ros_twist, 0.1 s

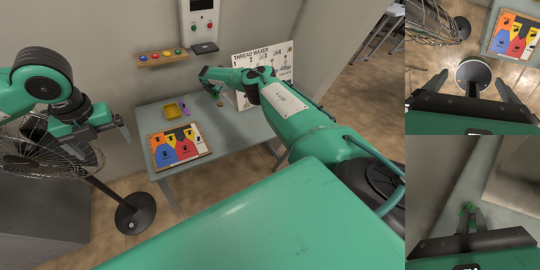R 838 -474 25, 27 -47 -84, -87 -50 0, 14. L 453 96 297, 0 0 -100, 0 -100 0, 110. Camera 124 -33 654, 55 -27 -79, -44 -90 0

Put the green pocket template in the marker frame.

right_twist: {linear: {x: -0.001, y: 0.000, z: 0.027}, angular: {x: 0.00, y: 0.00, z: 0.00}}
right_gripper: {position: 0.000}
left_twist: {linear: {x: 0.000, y: 0.000, z: 0.000}, angular: {x: 0.00, y: 0.00, z: 0.00}}
left_gripper: {position: 0.110}
